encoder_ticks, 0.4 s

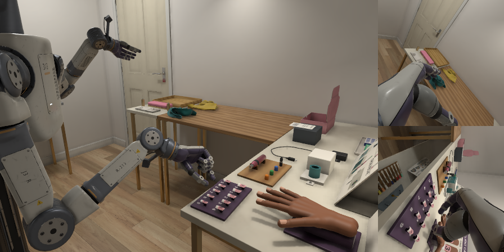R joints 7 3 -25 112 -26 -66 -29, 560 -143 78, 49 -60 -64, 79 62 2, 13, tips 15 27 124, 15 67 125, 6 43 74, -10 40 66, -22 39 59. L joints -19 67 59 137 32 -96 129, 419 543 463, 94 10 -34, 12 -99 6, 96, tips 15 12 123, 21 -106 124, 4 -106 125, -13 -107 122, -28 -104 102. Torso joints 700. Base. Camera 318 -798 467, 25 92 -29, 96 -27 -2
2125,2084,1758,3326,1747,1298,1723,13,15,27,124,15,67,125,6,43,74,-10,40,66,-22,39,59,1834,2814,2714,3605,2413,958,3513,96,15,12,123,21,-106,124,4,-106,125,-13,-107,122,-28,-104,102,700,0,0,2048

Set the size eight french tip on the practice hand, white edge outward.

2142,2173,1679,3260,1737,1333,1867,13,15,27,125,15,67,125,6,43,75,-10,40,66,-21,39,59,1834,2813,2714,3605,2412,959,3513,96,15,12,123,21,-106,124,4,-106,125,-13,-107,122,-28,-104,102,700,0,0,2048
